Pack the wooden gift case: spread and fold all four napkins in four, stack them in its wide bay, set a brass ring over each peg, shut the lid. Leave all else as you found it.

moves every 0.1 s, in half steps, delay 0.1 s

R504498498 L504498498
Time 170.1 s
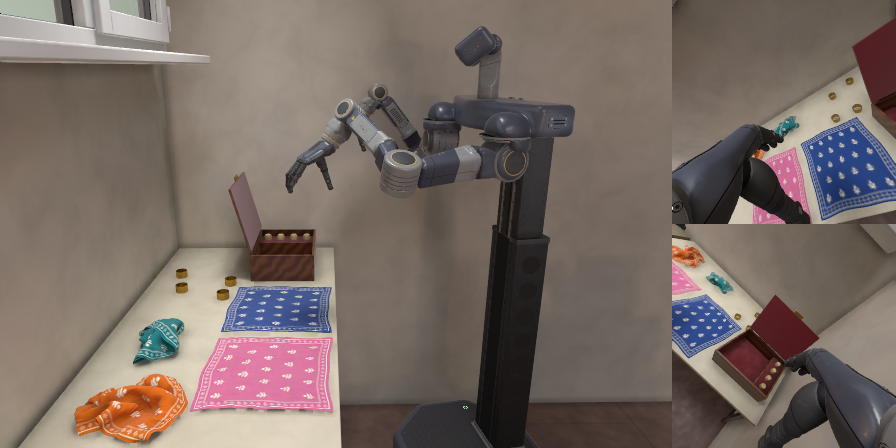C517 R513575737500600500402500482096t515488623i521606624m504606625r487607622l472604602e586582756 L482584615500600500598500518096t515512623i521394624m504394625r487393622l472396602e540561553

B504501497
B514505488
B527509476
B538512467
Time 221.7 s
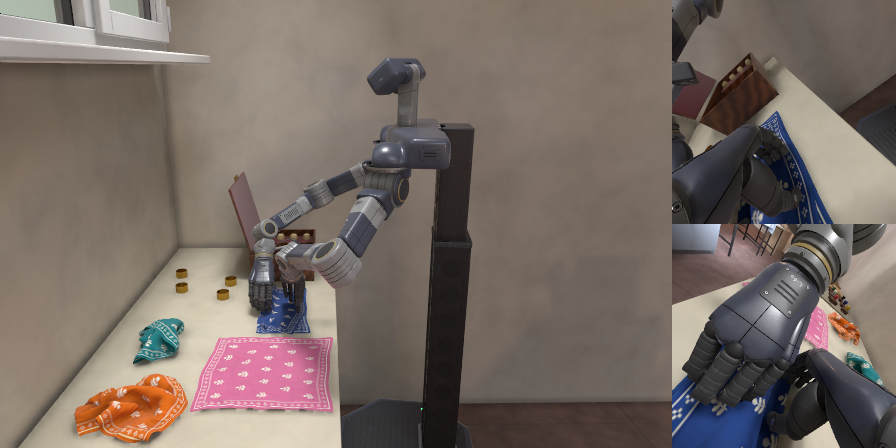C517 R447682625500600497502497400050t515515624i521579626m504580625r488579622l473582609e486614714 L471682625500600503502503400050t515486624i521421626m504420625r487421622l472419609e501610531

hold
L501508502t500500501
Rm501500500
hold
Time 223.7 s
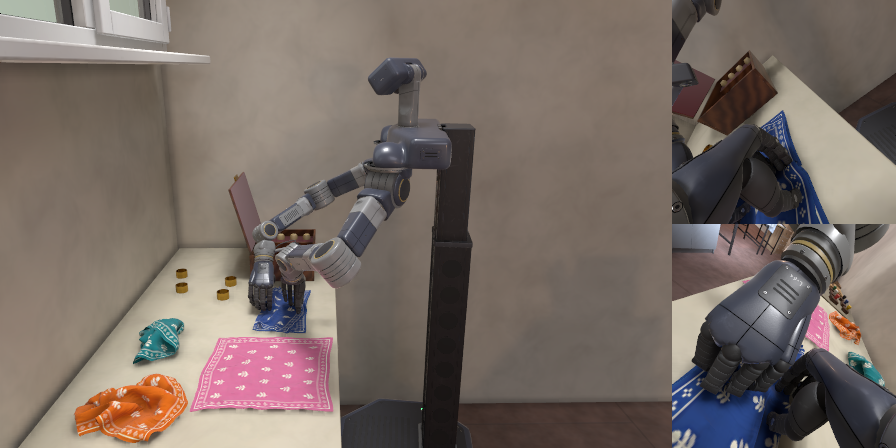C517 R447682624500600498502498400027t515514624i521554625m504558625r488558622l472558609e486614713 L471682625499600502502502400031t515487624i521440626m504441625r487442622l472440610e501610531

Ri500494499m500495500r500495500l500495500 Li500506500m500505500r500505500l500506500
Ri500494498m500495500r500495500l501495500 Li500506500m500505500r500505500l500506500
Rm500495500r500495500l501495500 L503510496i500501499m500505500r500506500l500506500
Rm500495500r500495500 Lm500505500r500506500
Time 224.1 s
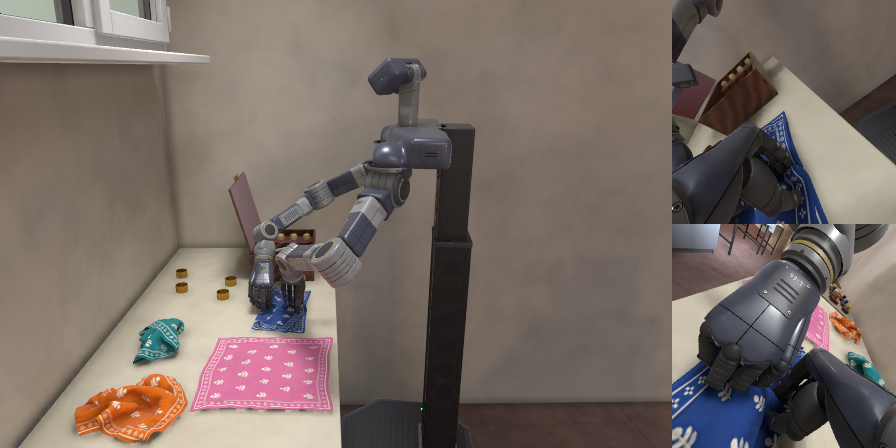C517 R447682624500600498502498400020t515515624i521548625m504552625r488552622l472552609e486614713 L471682626499600503502503400026t515487624i521445627m504447625r487448622l472447610e501610531

Rm500495500 Lm500505500
Rt501522497i499495498m500497498 Lt500492500i500501500m500501500r500501500
Rt503538491i498487494m501494496 Lt501478497i499509497m500503498
Rt505548483i497481490m501491494 Lt503463490i499518493m501506495
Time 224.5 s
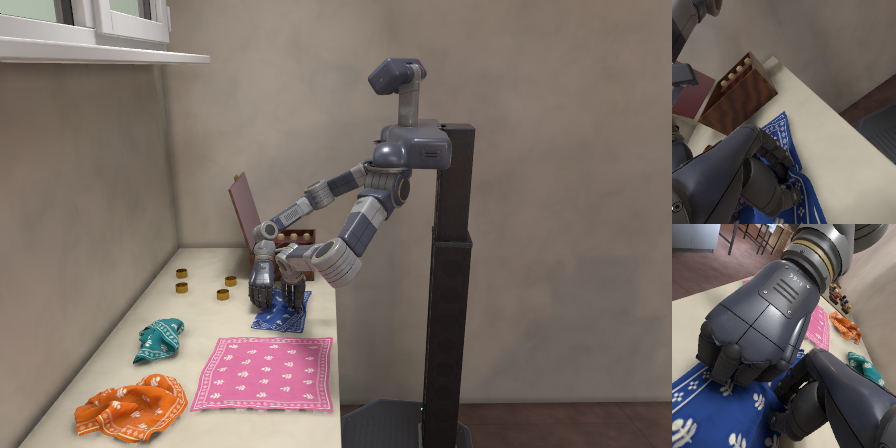C517 R447682625500600498502498400002t516528623i520543623m504547624r488547622l473549609e486614713 L471682625499600502502502400018t514482624i521446625m504451625r487453622l472450610e501610531

Rt504537484i498483490m501490495 Lt505454483i498523490m501511494
Rt504537483m500489495 Li498518492m501511495r500501500
Rt504537483m501489495 Li497517492
Rt504537483 Lt504467485i497519491
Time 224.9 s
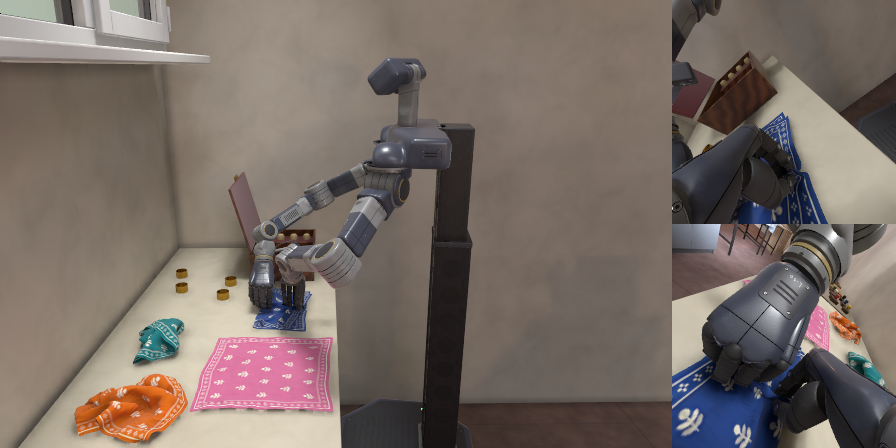C517 R447682624500600498502498400000t516531623i521545624m505546624r488547622l473549609e486614713 L471683625499600503502503400000t515467622i521453624m504454624r487453622l472451610e501610531

Lt505466484i497521489m502510495
R502506504t504537482 Lt505465484
Lt505465483
Lt505464483
R501500502e496492500 L503500501
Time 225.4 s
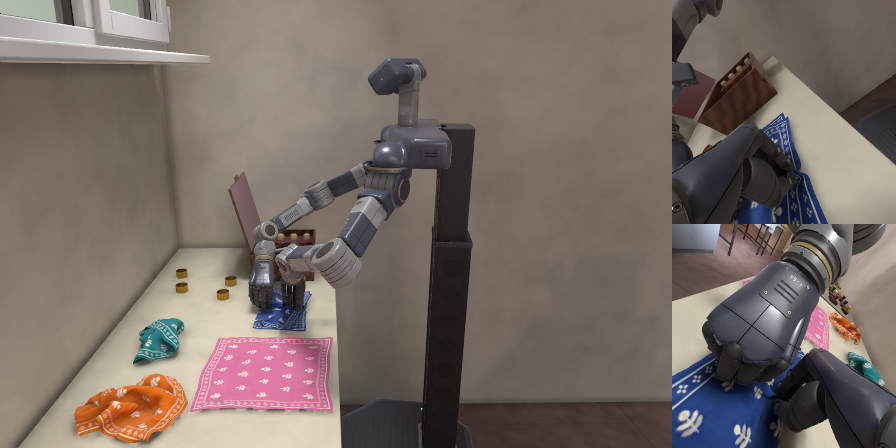C517 R447682624500600497502497400000t516531623i521546624m504546624r488547622l473549609e486614713 L471682625499600503502503400000t515467623i521453624m504455624r487453622l472451610e501610531

R501492502502500499500 L503492501497500499500
R501480502 L501480502
R504468503503500501500 L501470502497500499500t505464482
R504460503503500501500t504537482 L503462501
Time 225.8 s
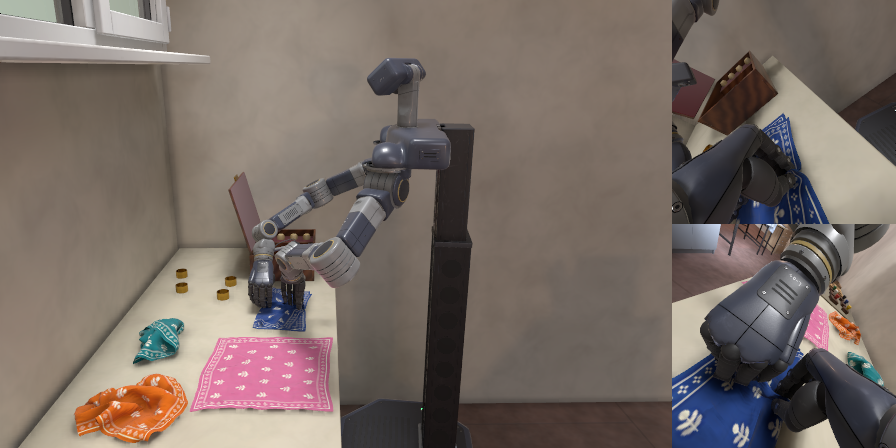C517 R447679624500600499502499400000t517532623i521546624m504546625r488547622l473549609e485611714 L471679625500600501502501400000t515466623i521452625m503454625r487453622l472451610e500608531

R503456501 L504456503498500501500
R503456501502500499500 L504456503
R503456501i497479489 L504456503
R501456502e492474506 L503456501
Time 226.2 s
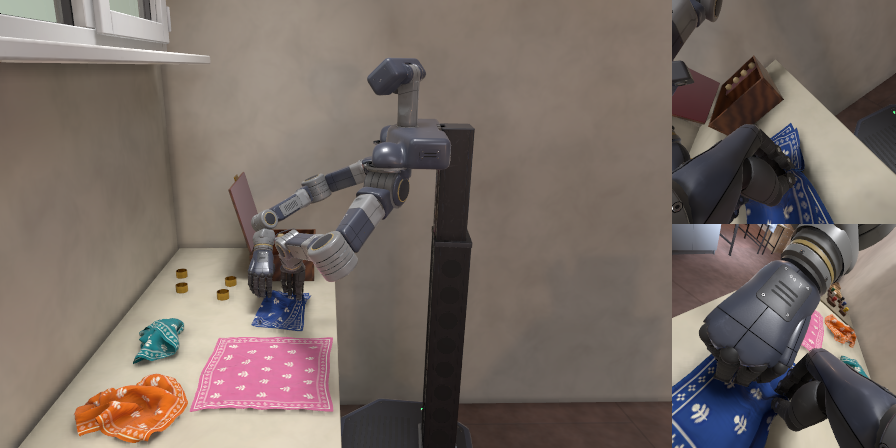C517 R447670624500600500502500400000t517533623i521546624m504545625r488547622l473549609e483606716 L471671625500600500502500400000t515466623i521452625m503454625r487453622l472451610e499603529

R501456502e493472508 L501456502
R502456504t503537482e495476507 L502456504
R502456504e495478507 L503456505
R502456504 L502458504
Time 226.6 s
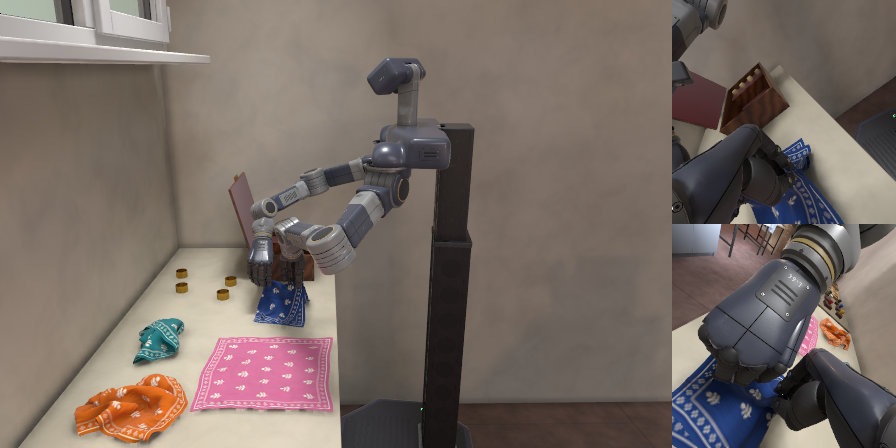C517 R447660625500600500502500400000t517533623i521547624m504544624r488547622l473549609e481600718 L471660625500600500502500400000t515466623i521452625m503454625r487453622l472451610e498599528

R504456503 L502458504e488472499
R503456505 L502456504e488470499
R503456505 L503456505
R503460505 L503462505
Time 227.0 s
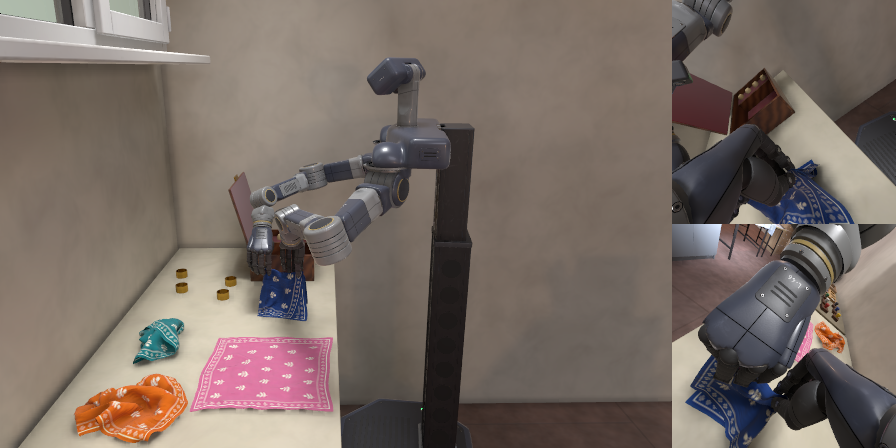C517 R447651625500600500502500400000t517533623i521547624m504544624r488547622l473549609e481596719 L471652626500600500502500400000t515466623i521452625m503454625r487453622l472451610e496593528

R502466504 L502468504
R502476504 L502474504
R502482504 L502482504
hold
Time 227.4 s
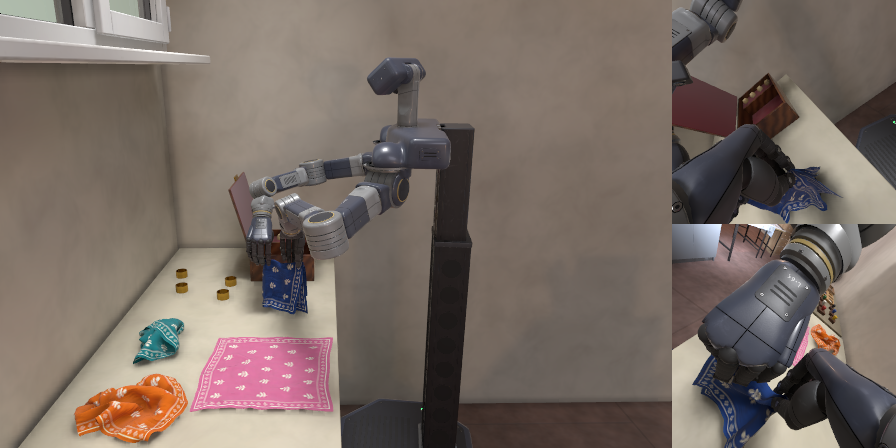C517 R447645626500600500502500400000t517533623i521547625m504544624r488547622l473549609e480593720 L471645626500600500502500400000t515466623i521452625m503454625r487453622l472451610e495591528

R503496501 L503496501
hold
hold
hold
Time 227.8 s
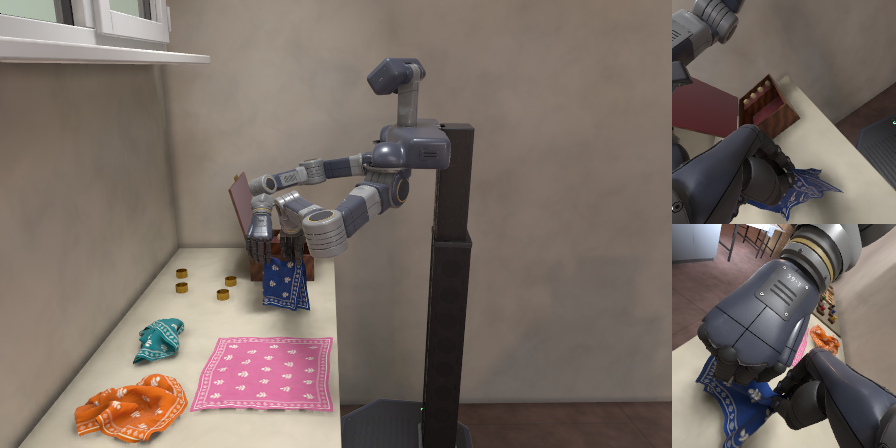C517 R447644626500600500502500400000t517533623i521547625m504544624r488547622l473549609e480593720 L471644626500600500502500400000t515466623i521452625m503454625r487453622l472451610e496591528

hold
L502500504
L502502504
hold
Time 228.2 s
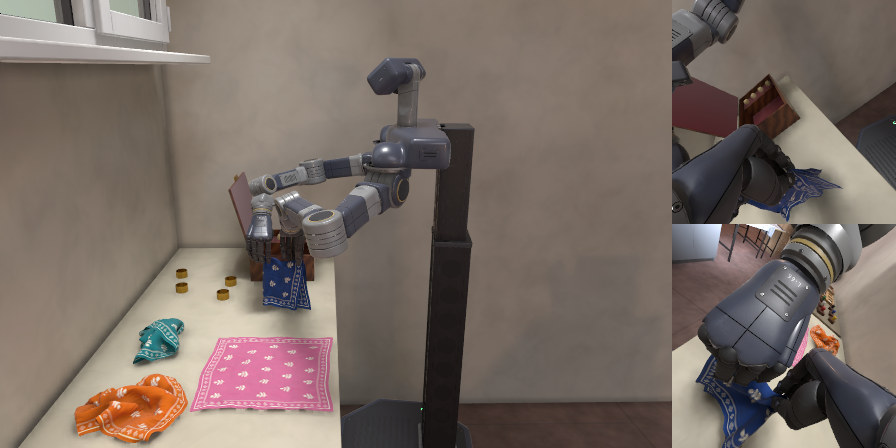C517 R447644626500600500502500400000t517534623i521547625m504544624r488547622l473549609e480593720 L471645627500600500502500400000t515466623i521452625m503454625r487453622l472451610e495591528

hold
hold
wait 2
R501496511 L501496511
R500494521 L500492521
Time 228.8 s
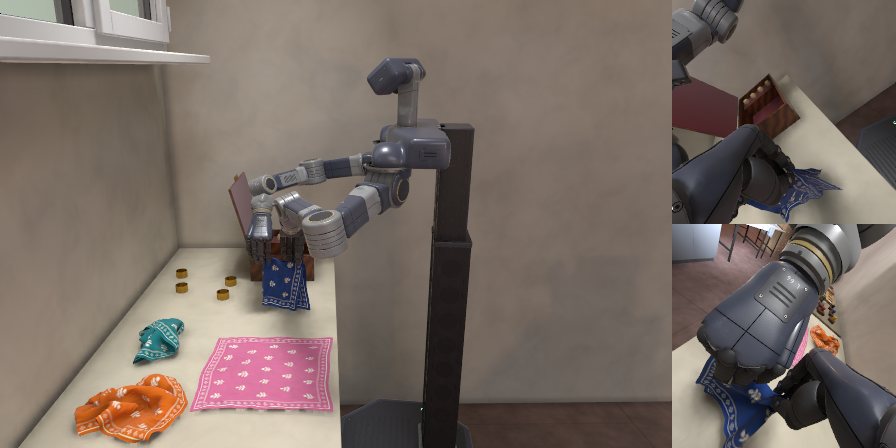C517 R447644627500600500502500400000t517534623i521547625m504544624r488547622l473549609e480593720 L471645627500600500502500400000t515466623i521452625m503454625r487453622l472451610e495591528

R499490532e508492523 L499490532
R498488542 L499488544
R496486552 L497488554e449490541
R495486559 L497486558e447488549
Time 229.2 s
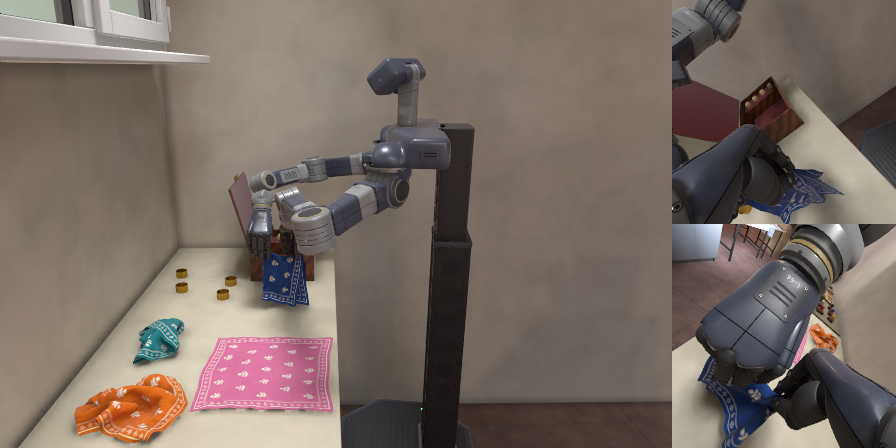C517 R446642635500600500502500400000t517534623i521547625m504544624r488547622l473549609e483592727 L470642636500600500502500400000t515466623i521452625m503454625r487453622l472451610e486589535

R495488564 L496488561e448488551
R496490561 L496490561
R496490561 L498492560
R496492561 L498492560
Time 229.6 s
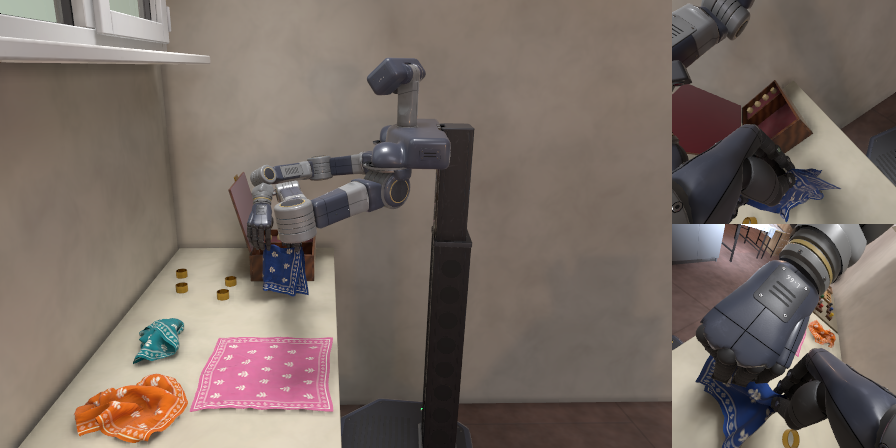C517 R444640649500600500502500400000t517534623i521547625m504544624r488547622l473549609e488592735 L469640649500600500502500400000t515466623i521452625m503454625r487453622l472451610e475587546

R496496561e524500532 L499496562
R496498561e523496531 L497498563
R496500561 L496500561
R496504561 L498502560e473496560
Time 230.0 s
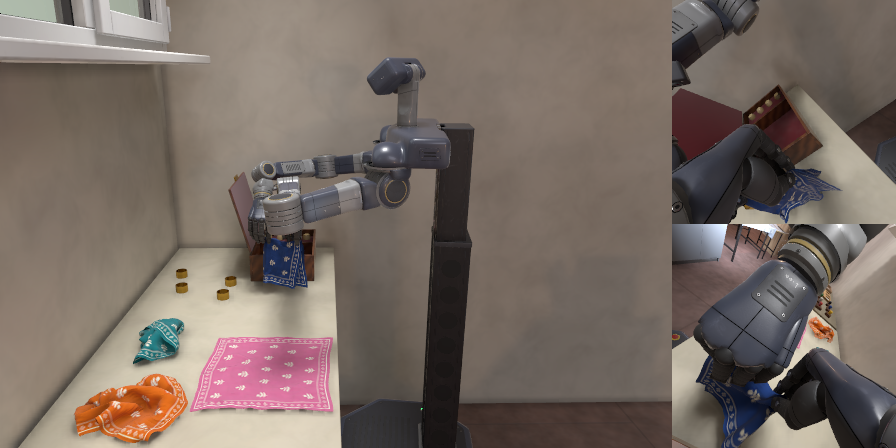C517 R443639662500600500502500400000t517534623i521547625m504544624r488547622l473549609e493593742 L468640663500600500502500400000t515466623i521452625m503454625r487453622l472451610e468587559

R498504560 L498504560
R498504560 L498504560
R498506560e522502520 L500506559
R498508560e522500520 L500508559
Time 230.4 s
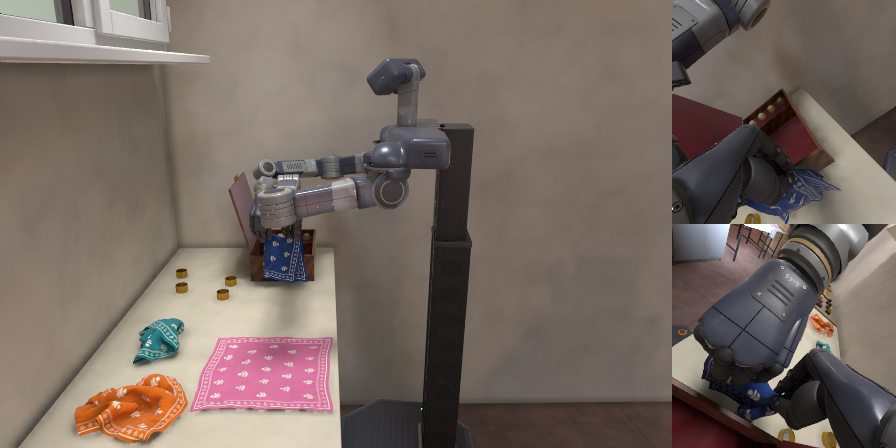C517 R442641676500600500502500400000t517534623i521547625m504544624r488547622l473549609e499594748 L467641676500600500502500400000t515466623i521452625m503454625r487453622l472451610e463587573

R500510559e521502518 L499510557
R501514556 L501514556
R501518556 L502518555
R501524554 L501522554e499510557
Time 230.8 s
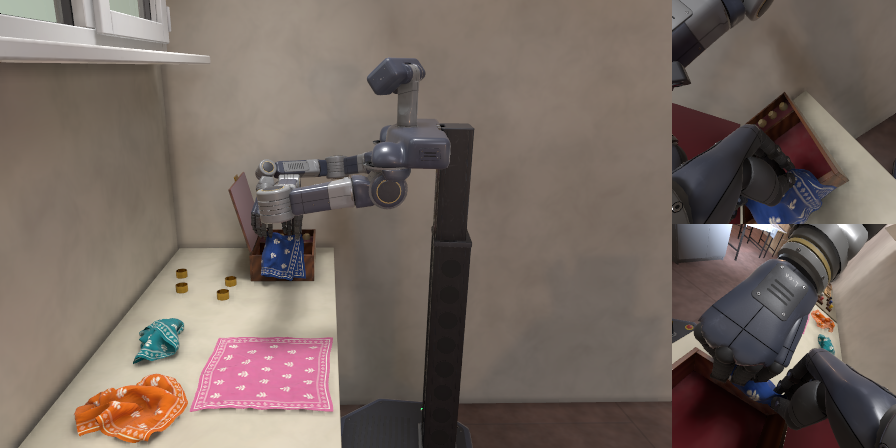C517 R441644689500600500502500400000t517534623i521547625m504544624r488547622l473549609e504596752 L467644689500600500502500400000t515466623i521452625m503454625r487453622l472451610e461589586

R501524545 L501524545e500508547
R502524538 L502524538
R501518527 L501520527
R502512517 L502512517
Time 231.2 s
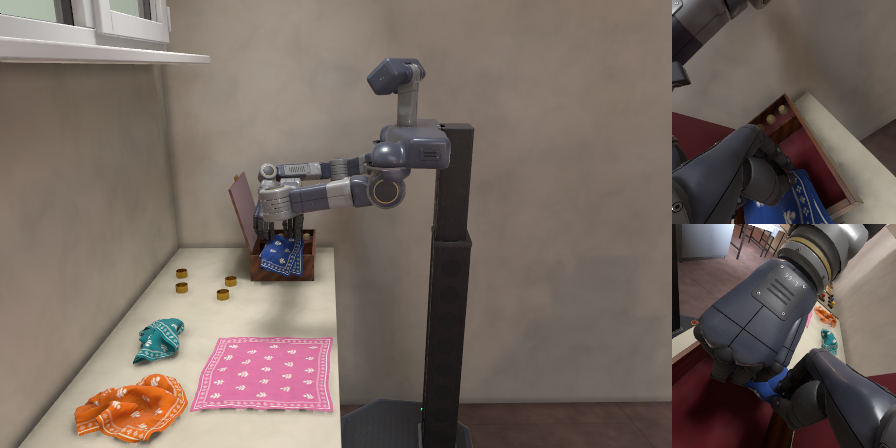C517 R441649698500600500502500400000t517534623i521547625m504544624r488547622l473549609e507598753 L466650698500600500502500400000t515466623i521452625m503454625r487453622l472451610e462591595

R502506508 L502504508
hold
hold
L503500496
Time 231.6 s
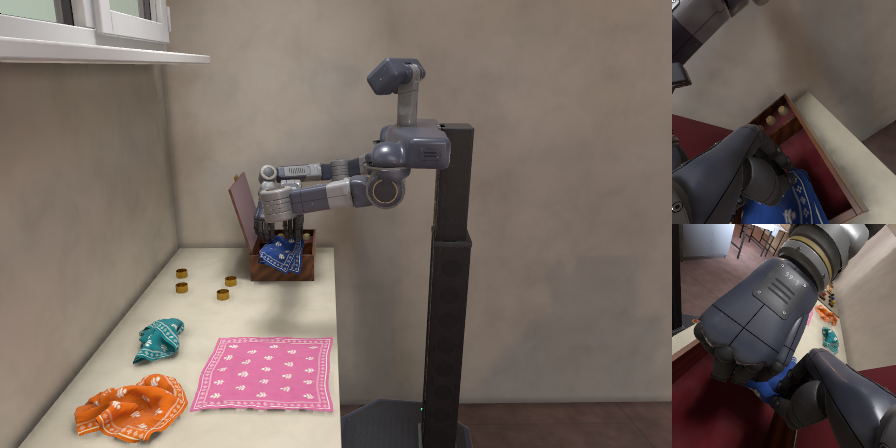C517 R441650699500600500502500400000t517534623i521547625m504544624r488547622l473549609e508599753 L466650700500600500502500400000t515466623i521452625m503454625r487453622l472451610e462591596

hold
hold
R503496496 L502498495
R502496495
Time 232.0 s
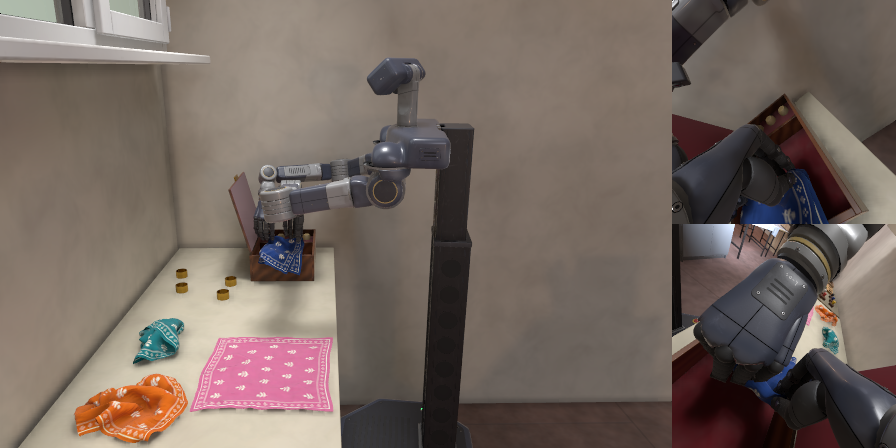C517 R441650699500600500502500400000t517534623i521547625m504544624r488547622l473549609e508599753 L466651699500600500502500400000t515466623i521452625m503454625r487453622l472451610e462592596

hold
hold
hold
hold
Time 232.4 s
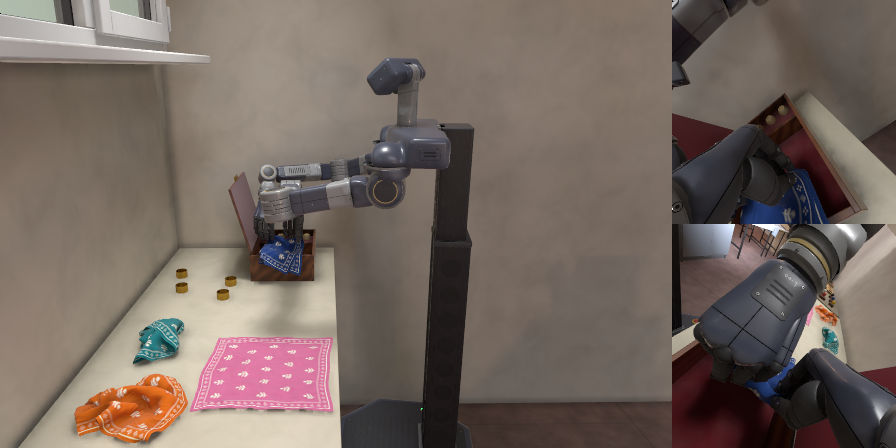C517 R441650698500600500502500400000t517534623i521547625m504544624r488547622l473549609e508599753 L466650699500600500502500400000t515466623i521452625m503454625r487453622l472451610e462592595

hold
hold
hold
R502502504 L501500502
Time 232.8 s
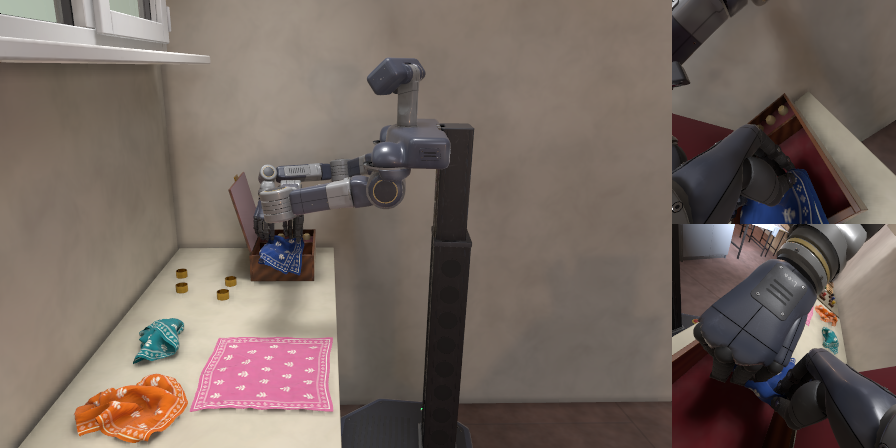C517 R441650698500600500502500400000t517534623i521547625m504544624r488547622l473549609e508599753 L466650699500600500502500400000t515466623i521452625m503454625r487453622l472451610e462592595

R502504508 L502504508
R502508517 L502508517
R502510524e504498503 L503510523
R502514529 L503514526
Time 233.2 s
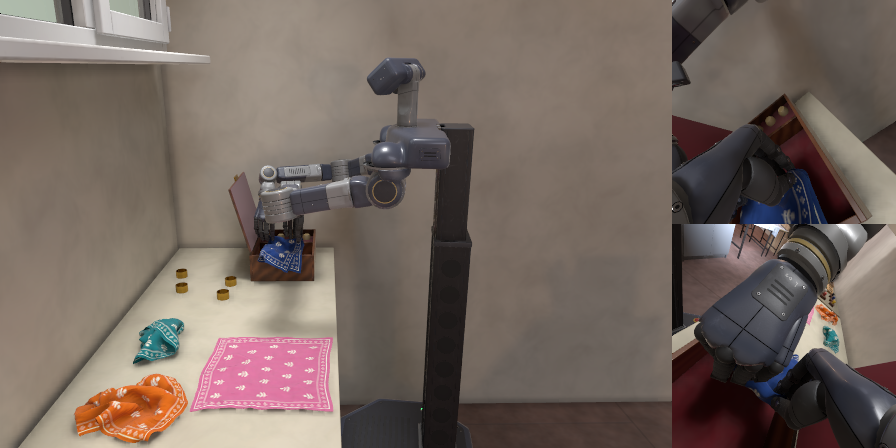C517 R441652702500600500502500400000t517534623i521547625m504544624r488547622l473549609e509599754 L466652703500600500502500400000t515466623i521452625m503454625r487453622l472451610e462593599

R503518530 L502518529
R503520530 L501520531
R500520530 L503520530
R500522530 L502520529e510508536
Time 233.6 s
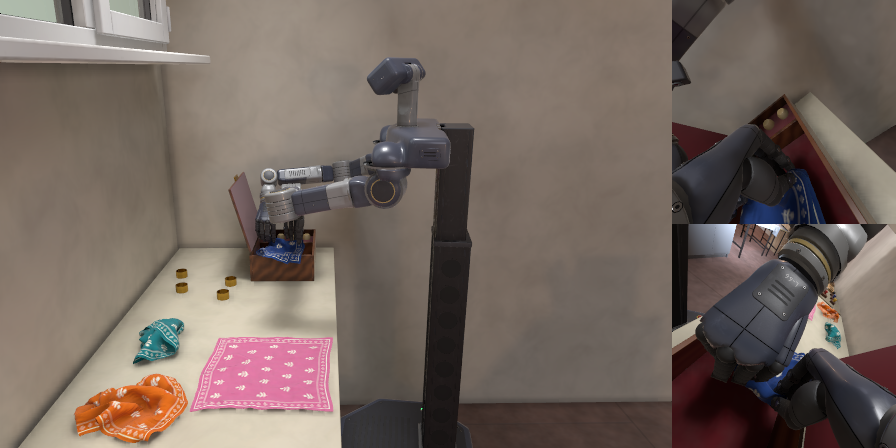C517 R441656709500600500502500400000t517534623i521547625m504544624r488547622l473549609e510601754 L466657710500600500502500400000t515466623i521452625m503454625r487453622l472451610e464595606

R502522529 L501522527e510506536
R503524528 L501524527
R503526526 L503524526
R502526524 L502526524
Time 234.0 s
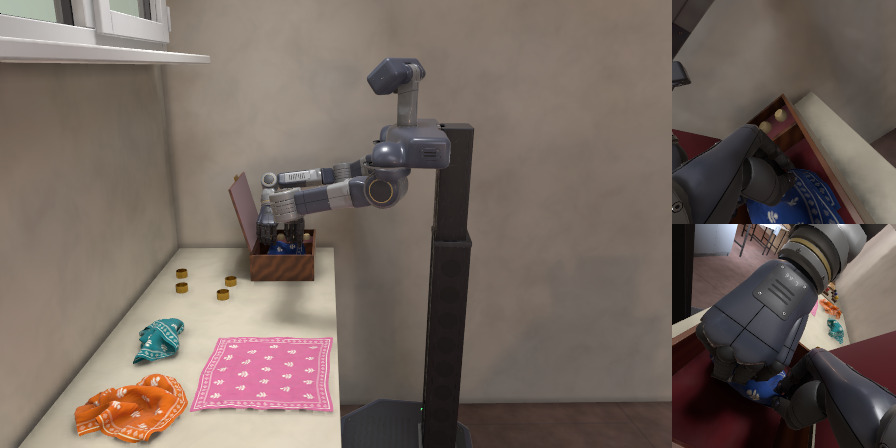C517 R441662716500600500502500400000t517534623i521547625m504544624r488547622l473549609e511603754 L466662716500600500502500400000t515466623i521452625m503454625r487453622l472451610e467597613

R502526524 L502526524
R501528522e497504495 L502528521
R500530518e494504494 L501528520
R501528515 L501528515
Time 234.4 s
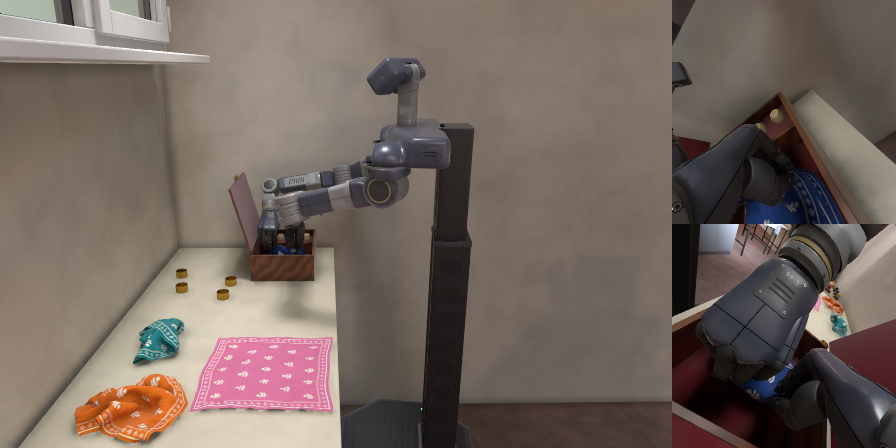C517 R441669721500600500502500400000t517534623i521547625m504544624r488547622l473549609e511605753 L466669722500600500502500400000t515466623i521452625m503454625r487453622l472451610e470601619

R501524511 L502524512
R501518506 L502518508
R502512504 L502512504
R503506501
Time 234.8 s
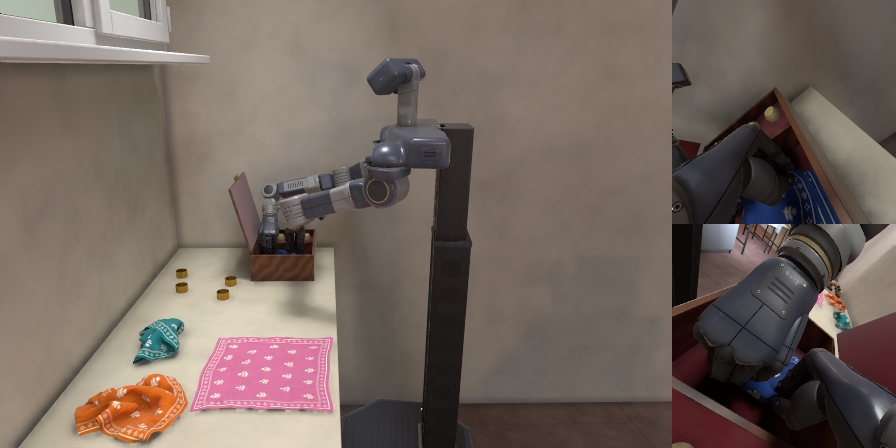C517 R440673723500600500502500400000t517534623i521547625m504544624r488547622l473549609e511607752 L466673724500600500502500400000t515466623i521452625m503454625r487453622l472451610e473604623

hold
hold
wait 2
R502504499t503535483i497479489 L502506499t504465483r500499500
R503510501t501527488i498488493m501498497r499504500l499504501 L502512499t503473489i498513493m501503497r500495500l499496500
